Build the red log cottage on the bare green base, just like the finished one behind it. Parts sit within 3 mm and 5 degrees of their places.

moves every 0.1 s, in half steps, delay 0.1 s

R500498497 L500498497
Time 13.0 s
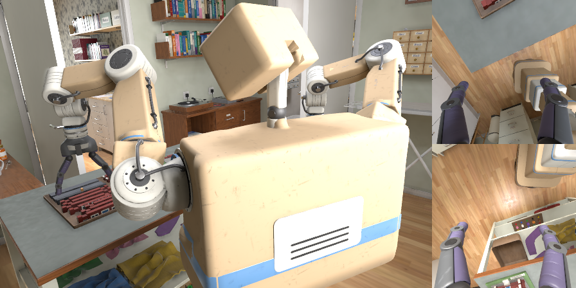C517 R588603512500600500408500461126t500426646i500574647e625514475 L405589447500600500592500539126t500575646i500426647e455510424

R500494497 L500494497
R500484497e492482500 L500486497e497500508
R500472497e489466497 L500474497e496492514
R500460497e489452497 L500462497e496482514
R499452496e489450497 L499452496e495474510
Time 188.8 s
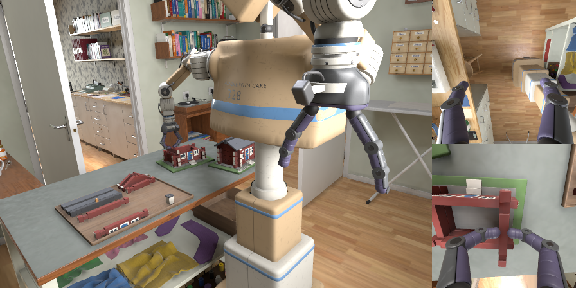C517 R438620621500600501420501440011t500486629i500513630e476512612 L544545354500600500428500570126t500575646i500426647e543472406

R504504499501500504500
R504510499503500503500
R504514499503500503500
R503514500
R503508500
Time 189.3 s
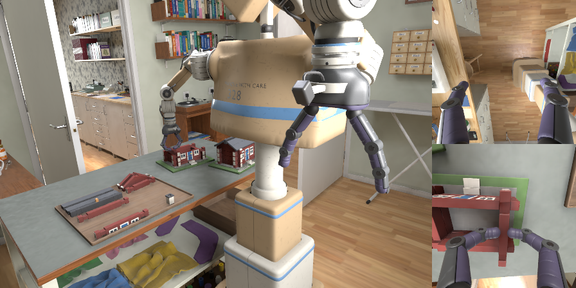C517 R438623621498600502420499440011t500486629i500513630e477513612 L544545353500600500428500570126t500575646i500426647e543472406

hold
hold
hold
R503500500t500506497i500490495
R503502500t500500499i500499500
Rt500498500i500502500
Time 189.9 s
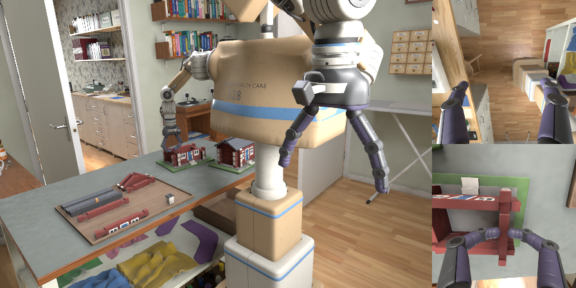C517 R438625621498600502420499440011t500486629i500513630e477515612 L544545353500600500428500570126t500575646i500426647e543472406

Rt500495500i500504500
hold
hold
Ri500502500
Rt500500501
hold
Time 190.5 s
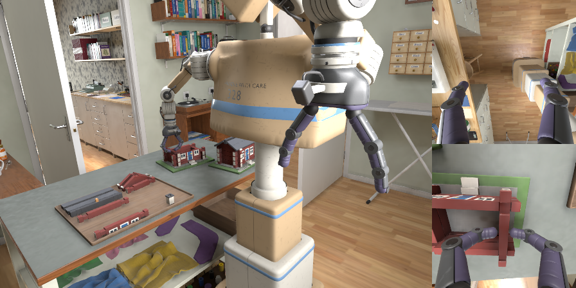C517 R438625621498600502420499440020t500481629i500518630e477515612 L544545353500600500428500570126t500575646i500426647e543472406

hold
R503490500
R500482497500498500500
R497472487500490500500
R490466472500478500500
R475476448500458500500
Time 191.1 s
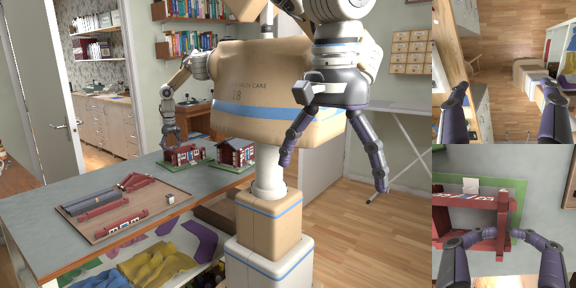C517 R437621619498600502423499436020t500481630i500518630e477513612 L544545354500600500428500570126t500575646i500426647e543472406

R461490426499440498500e458494491
R452502412499428498500
R451508408499424498500
R451510405500422500500
R452508402500420500500
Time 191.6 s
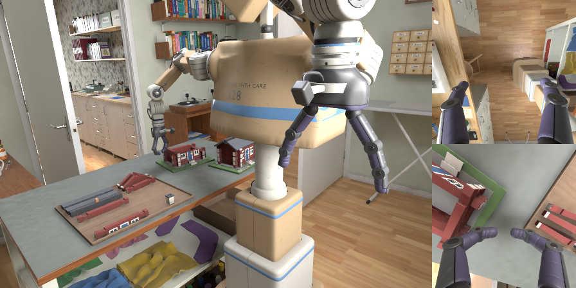C517 R426621598498600500472500404020t500481630i500518630e466511609 L543545353500600500428500570126t500575646i500426647e543472406

R451506405500422500500
R451508405500422497500
R451510405502422499500
R453510407500424500500
R458510415500432500500
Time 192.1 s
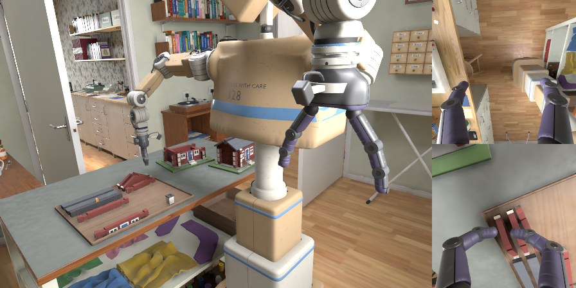C517 R412624573500600500541500409020t500481630i500518630e445514597 L543545353500600500428500570126t500575646i500426647e543472406

R465512430500444500500
R478510456500464500500
R490506479500482500500
R500502494
hold
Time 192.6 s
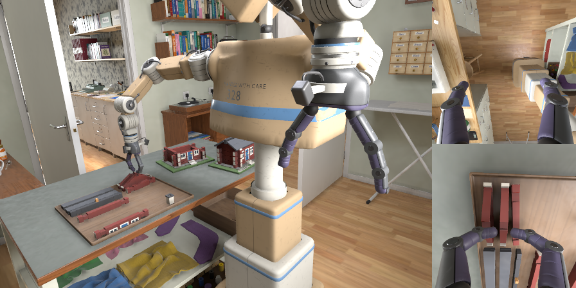C517 R405627560501600500571500430020t500481630i500518630e435518587 L543545353500600500428500570126t500575646i500426647e543472407

R503498500
hold
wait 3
Rt500502499i500498499
Rt500506497i500492496
Rt500503499i500497499
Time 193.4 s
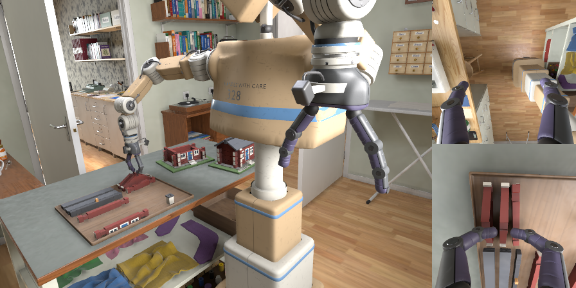C517 R405628560500600500571500430020t500482630i500518630e434519586 L544545353500600500428500570126t500575646i500426647e543472407

Rt500506497i500491496
Rt500499501i500500501
Rt500504499i500493498
Rt500498503i500504504
Rt500498502i500504503
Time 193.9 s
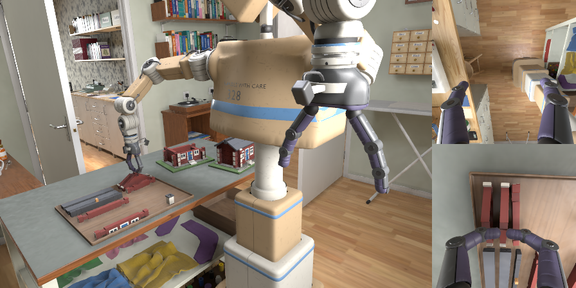C517 R405628560500600500571500429008t500487628i500511628e434519586 L543545353500600500428500570126t500575646i500426647e543472407

hold
hold
hold
R503498500
R503500500500500503500
R503506500
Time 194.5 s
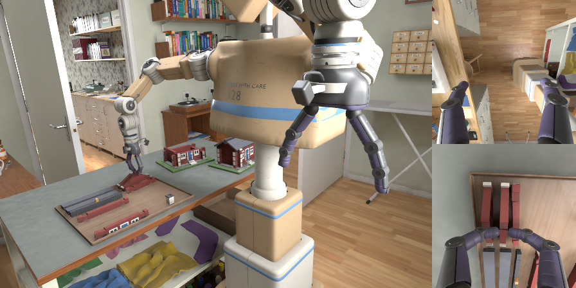C517 R405628560500600500571500429013t500485630i500514631e434519586 L543545353500600500428500570126t500575646i500426647e543472407

R503512503
R501514502
R503512500
R503510500
hold
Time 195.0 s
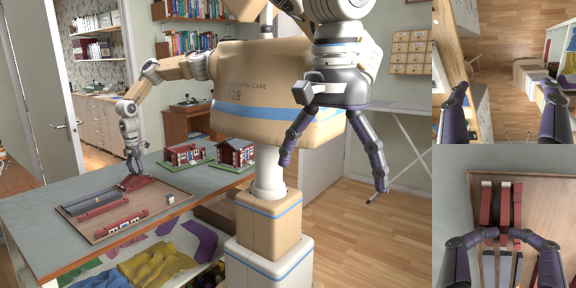C517 R405631561499600500571500429013t500485630i500514631e433520585 L543545353500600500428500570126t500575646i500426647e543472407

R503500500
hold
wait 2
Rt500506500i500495500
hold
Ri500499500
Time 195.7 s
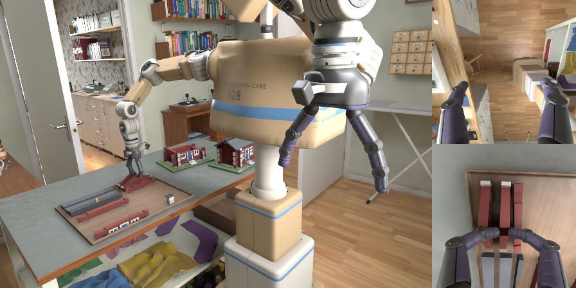C517 R405632561499600500571500429012t500486630i500514631e433520584 L543545353500600500428500570126t500575646i500426647e543472407

Rt500502497i500494496
Rt500502497
Rt500503497i500492496
hold
Rt500505498i500492497
Rt500506497i500491496
hold
Rt500507496i500490494
hold
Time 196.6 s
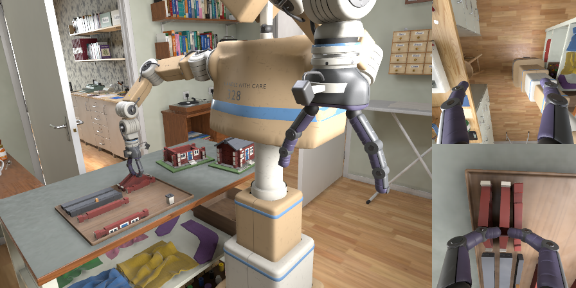C517 R405632561499600500571500429010t500487630i500513631e433520585 L543545353500600500428500570126t500575646i500426647e543472407

Rt500508495i500488493
hold
Rt500509495i500486492
hold
R503492500t500510494i500485491
R503486500
R503466503
R505440506
R505418512
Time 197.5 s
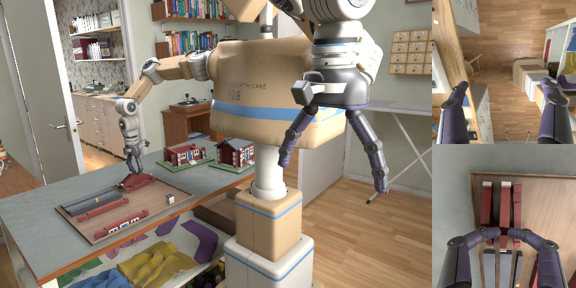C517 R405628561499600500571500429010t500487631i500513631e434519586 L543545353500600500428500570126t500575646i500426647e543472407

R503408519
R503420534e535490536 Le499502498
R502446556
R503482576
R502512590
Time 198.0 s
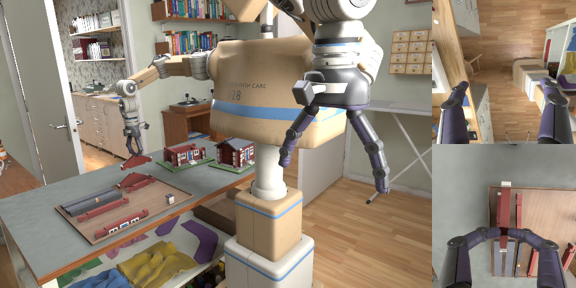C517 R405610570499600500571500429010t500487631i500513631e444515596 L544545353500600500428500570126t500575646i500426647e543472407

R502536590
R501556582
R503566568500500500500
R502566558
R502552543
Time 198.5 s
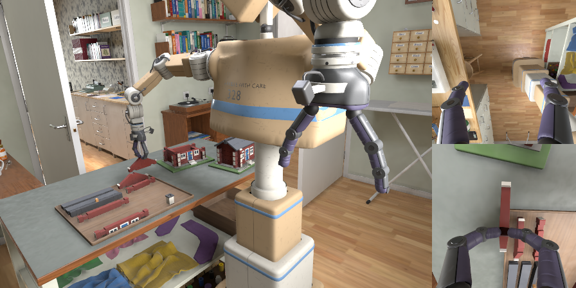C517 R405623591500600499571499429010t500487631i500513631e446515597 L544545354500600500428500570126t500575646i500426647e543472406

R503538526
R503524510
R504514502
R504506499
R503502500
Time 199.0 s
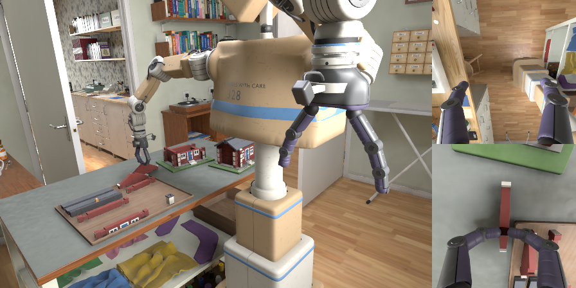C517 R405632596500600500571500429010t500487631i500513631e441517593 L544545353500600500428500570126t500575646i500426647e543472406

R503500500
R503500500
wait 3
Rt500505497i500492496
Rt500499500i500499500
Rt500498500i500502500
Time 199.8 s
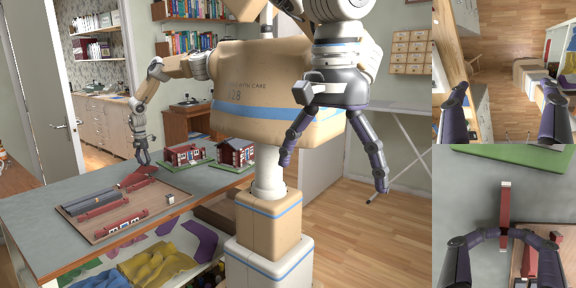C517 R405633596500600500571500429010t500487631i500513631e440518593 L543545353500600500428500570126t500575646i500426647e543472406

Rt500496500i500504500
hold
hold
Ri500501500
hold
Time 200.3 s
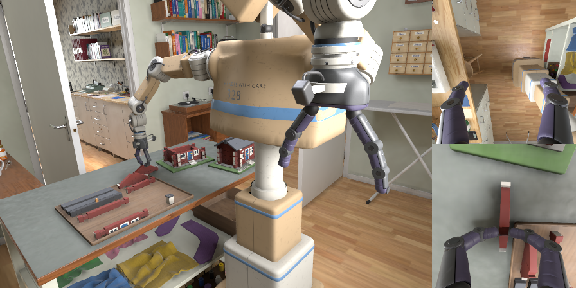C517 R405633596500600500571500429018t500483631i500517631e440518593 L543545353500600500428500570126t500575646i500426647e543472406

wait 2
R503490497t500502499i500497499
R505480493t500505498i500494497
R509468479t500502499i500497499
R516464463502498499500t500504498i500495497
R524476435502494499500t500499501i500502502
R529494413500492500500
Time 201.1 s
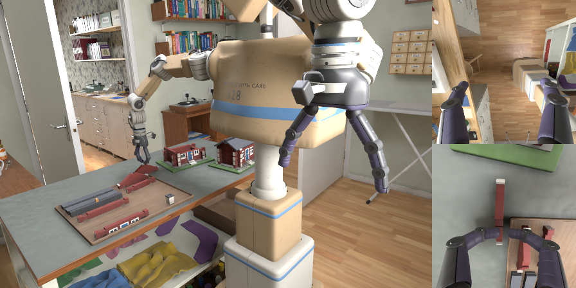C517 R406628592500600500571500430010t500486629i500513629e444516596 L544545354500600500428500570126t500575646i500426647e543472406

R531508403500492500500i500503502
R534514404500492500500
R530518415500492500500
R526522428499494498500
R518518453499496498500
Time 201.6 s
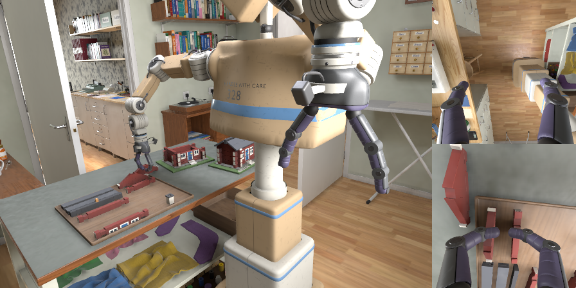C517 R414630569500600501576501435013t500485630i500515631e439517592 L543545353500600500428500570126t500575646i500426647e543472406

R509512479
R506504495
R504500499498500501500
R503496500
hold
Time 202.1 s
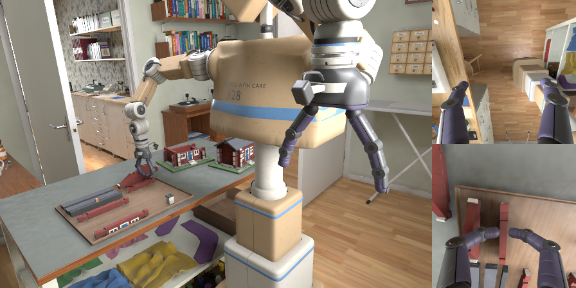C517 R416634562500600500577500437013t500485630i500515631e436519588 L543545353500600500428500570126t500575646i500426647e543472407

hold
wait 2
R502498499
R500500497
R499504498
R499508498
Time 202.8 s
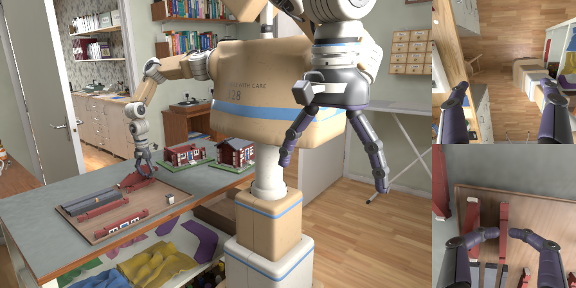C517 R415634562500600500577500437013t500485630i500515631e436519588 L544545353500600500428500570126t500575646i500426647e543472407

R500514497
R502514499
R503510500
R503506500
hold
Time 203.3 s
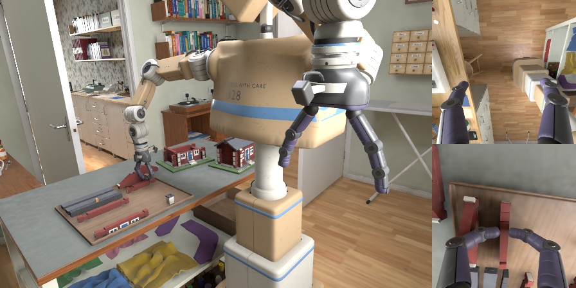C517 R415638562500600500577500437013t500485630i500515631e434521585 L543545353500600500428500570126t500575646i500426647e543472407

hold
hold
Rt500506500i500495500
hold
Ri500495500
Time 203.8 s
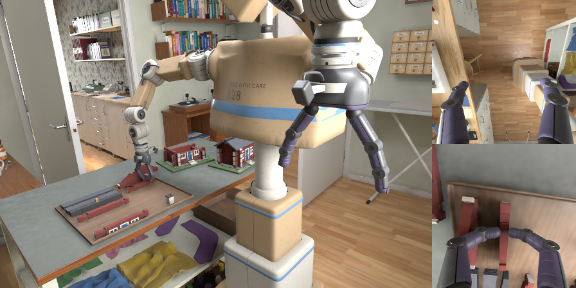C517 R415638562500600500577500437010t500487631i500514631e433521585 L543545353500600500428500570126t500575646i500426647e543472407

Rt500502498i500496497
Rt500505495i500490493
Rt500508493i500485490
Rt500509494
Rt500510494
hold
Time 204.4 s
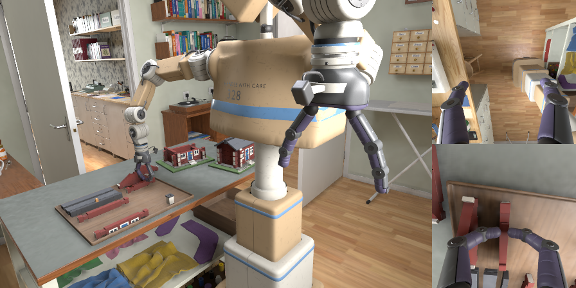C517 R415638561500600500577500437010t500487630i500513631e433521585 L543545353500600500428500570126t500575646i500426647e543472407

hold
R503490500
R504480502
R511460509500506500500
R518444521500514500500
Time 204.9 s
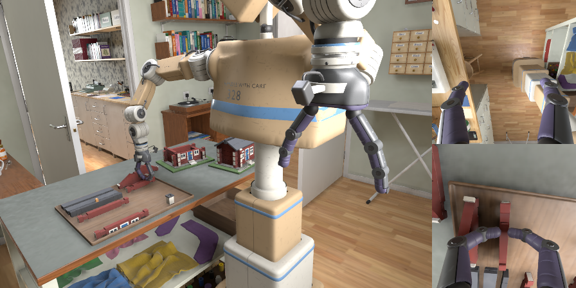C517 R415637562500600500577500437010t500487631i500513631e434520586 L543545353500600500428500570126t500575646i500426647e543472407

R532434541500528500500
R545434559500540500500
R553442573500548500500
R556454576500550500500e585472554
R560464580500554500500e590476547
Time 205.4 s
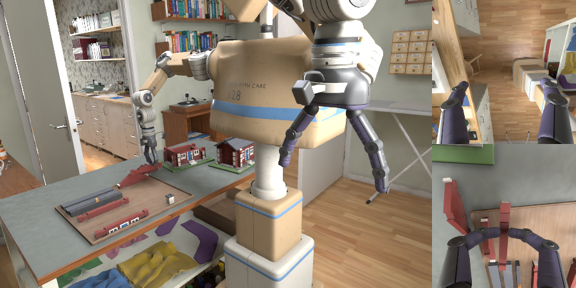C517 R423622573499600500557500418010t500487631i500513631e450512601 L544545354500600500428500570126t500575646i500426647e543472407

R562472583499556498500e590478539
R566476588499558498500
R565478587500558500500
R565480589502558499500
R563484588502558499500e577486511
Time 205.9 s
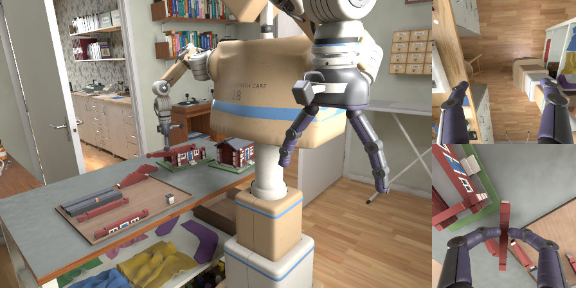C517 R439615596500600500510500400010t500487631i500513631e475505611 L544545354500600500428500570126t500575646i500426647e543472406

R564490585500558500500e570492506
R566494588500560500500e552480500
R565498589500558500500e525470495
R565500589502558499500e512474495
R563502588503558500500e520494499
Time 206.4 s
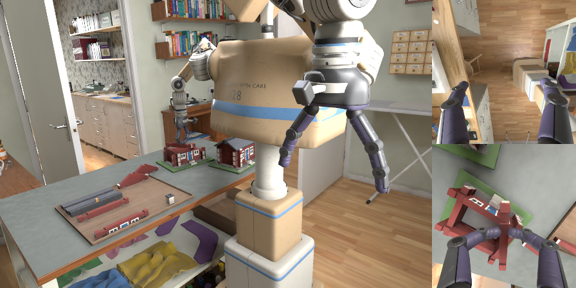C517 R456613619500600500457500410010t500487631i500513631e490500612 L544545354500600500428500570126t500575646i500426647e543472406

R562506586501556502500
R552514571500546500500
R541520552500534500500
R523518528500520500500
R510512512
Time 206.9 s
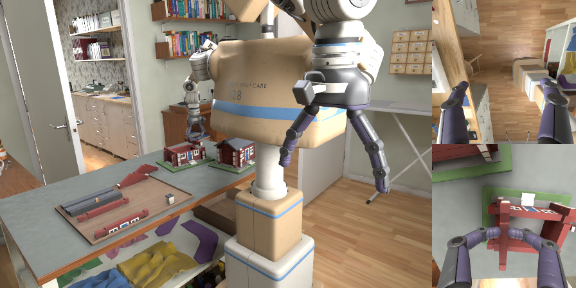C517 R469617638500600499422500437010t500487631i500513631e495504612 L544545354500600500428500570126t500575646i500426647e543472406

hold
R502500499503500500500
R502498499
hold
hold
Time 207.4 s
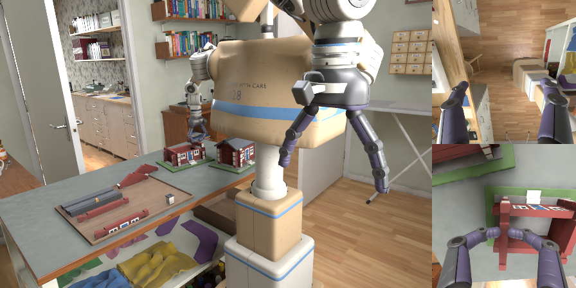C517 R470619640500600500420500440010t500487631i500513631e495506612 L544545353500600500428500570126t500575646i500426647e543472406

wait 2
R503500500
R503504500
R503512500
R503516500
R502514499
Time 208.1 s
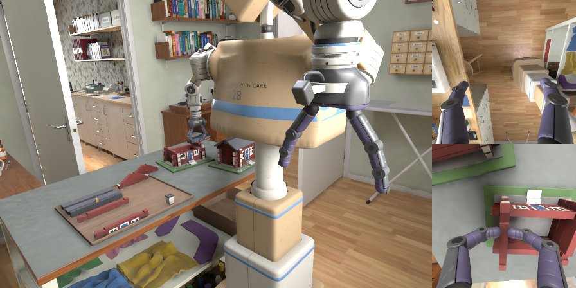C517 R470620640500600500420500440010t500487631i500513631e495507613 L544545354500600500428500570126t500575646i500426647e543472406

R502508499
hold
hold
hold
R503496500
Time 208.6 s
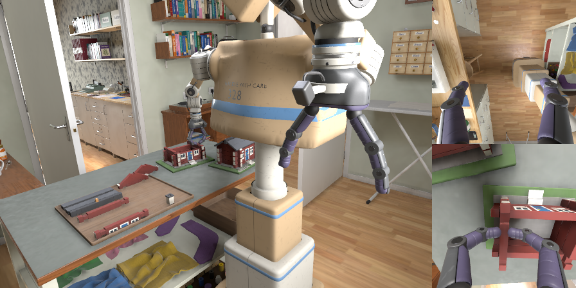C517 R470622640500600501420500440010t500487630i500514631e495509613 L544545353500600500428500570126t500575646i500426647e543472406

R503492500
R504494499
R506496498498500501500
R506500498
R504504499
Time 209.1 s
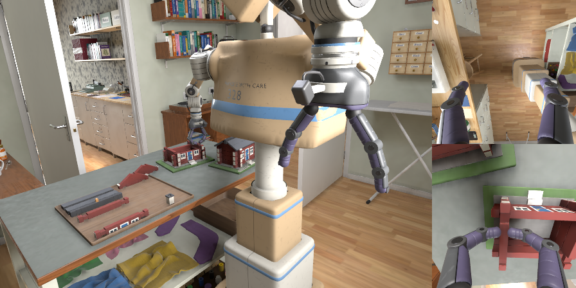C517 R470622640500600500420500440010t500487631i500514631e495508613 L544545354500600500428500570126t500575646i500426647e543472406

hold
hold
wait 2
R502500499t500505497i500492497
R502502499t500499500i500499500
Rt500498500i500502500
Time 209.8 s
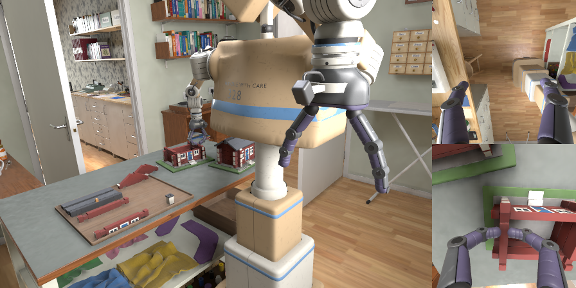C517 R471623640500600500420500440010t500487631i500513631e495509613 L544545354500600500428500570126t500575646i500426647e543472406

Rt500496500i500504500
R503498500t500496500i500504500
Ri500502500
hold
hold
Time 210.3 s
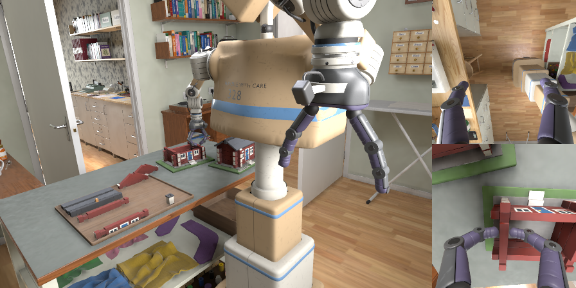C517 R471623640500600500420500440018t500483631i500517631e495510613 L544545354500600500428500570126t500575646i500426647e543472406

hold
R502490499t500498499i500502499
R498484494500498500500
R489478478500492500500
R479476460500486500500i500501500
R464482436500476500500
R452492415500468500500
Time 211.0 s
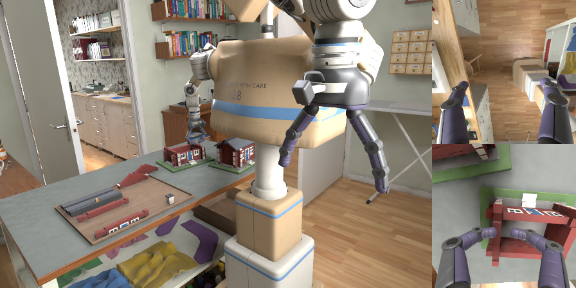C517 R468620635500600500423500436022t500481630i500518630e495506612 L544545354500600500428500570126t500575646i500426647e543472406

R448498408500466500500
R447500406500466500500
R446500407498466501500
R446502404498464501500
R449502405500464500500
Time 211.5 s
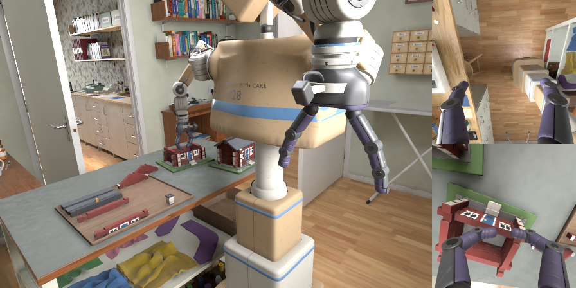C517 R454619612500600500446500416022t500481630i500519630e485503612 L543545353500600500428500570126t500575646i500426647e543472406

R447502406500464500500e431520490
R447506406497464500500
R447508406498464501500
R446510404500464500500
R446510404500466500500
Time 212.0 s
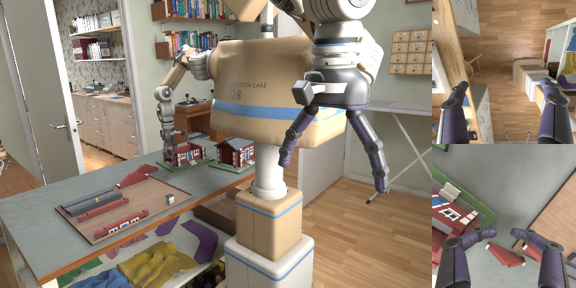C517 R440622587500600500476500403022t500481630i500519630e466508609 L544545353500600500428500570126t500575646i500426647e543472406

R447512406500466500500
R448510408500464500500
R446510407498464501500
R447510406498464501500
R448510408500466500500
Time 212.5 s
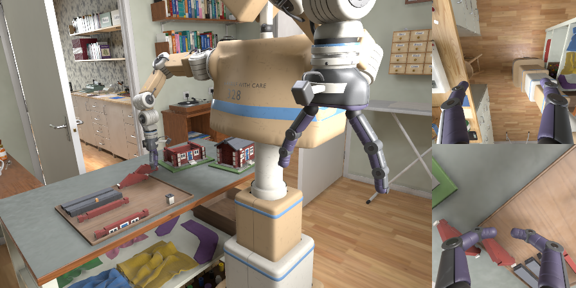C517 R425625563500600500508500400022t500481630i500519630e443515596 L543545353500600500428500570126t500575646i500426647e543472406

R447510406500466500500
R447510406498466501500
R448510408500464503500e447520412
R448510408501464502500e450518401
R446510407501464502500e459516399
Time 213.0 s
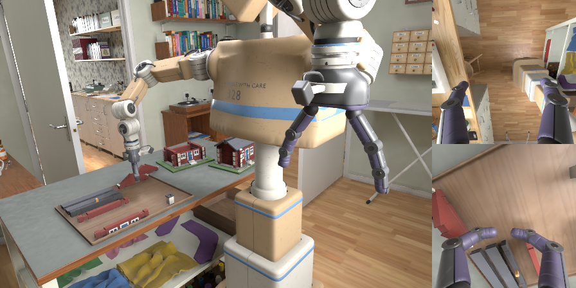C517 R410629538500600500539500408022t500481630i500519630e427522575 L543545353500600500428500570126t500575646i500426647e543472407

R448510408500466500500e468518396
R449510412498466501500e476518397
R455512418498470501500
R463514432500474503500
R478512458500484503500
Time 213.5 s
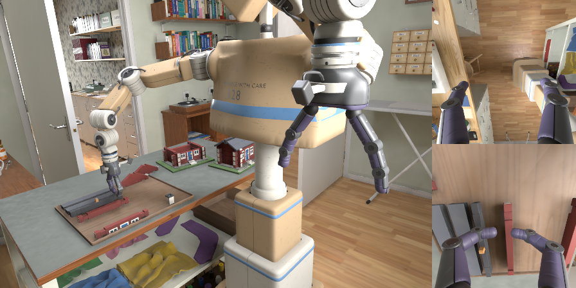C517 R396633514501600500565499424022t500481630i500519630e419526548 L543545353500600500428500570126t500575646i500426647e543472407

R492508481500492503500
R499502496
hold
R503498500500500500500
hold
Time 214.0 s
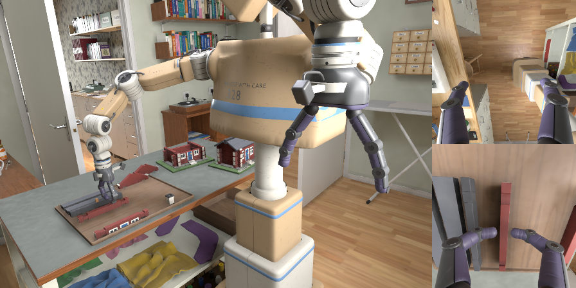C517 R393635508500600500571500430022t500481630i500519630e419529541 L544545353500600500428500570126t500575646i500426647e543472407

R503496500
hold
hold
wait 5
R503500500
R503504500
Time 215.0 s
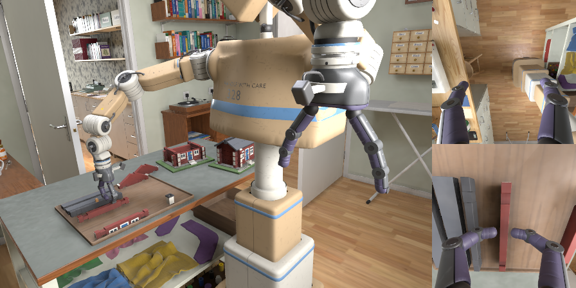C517 R393635508500600500571500430022t500481630i500519630e419529540 L543545353500600500428500570126t500575646i500426647e543472407

R504512502
R506518500
R504516502
R503508500498500501500
R503502500
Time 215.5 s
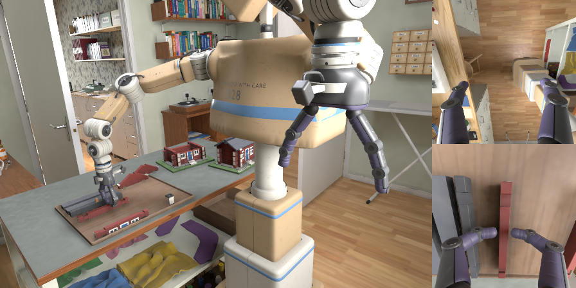C517 R393639508500600500571500430022t500481630i500519630e420531539 L543545353500600500428500570126t500575646i500426647e543472407

hold
hold
hold
Rt500505500i500495500
hold
Ri500495500
